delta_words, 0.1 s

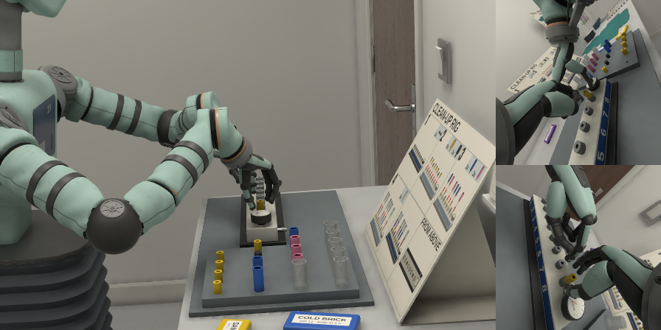R -9 490 1562, 5 100 4, 77 -7 64, 32, tips 12 17 105, 20 64 105, 6 61 105. L -37 481 1621, 17 96 -20, -62 26 74, 0, tips 28 -64 81, 20 -70 106, 5 -34 53. Base. Camera 576, -2 26 97, 100 7 0

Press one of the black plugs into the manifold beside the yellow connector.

R left 1 up 12 near 6 tipaway 0 open 3t500499500i500499500m500502500 L left 9 down 1 away 21 tipaway 0t500498499i503482497m500499500 B500500500
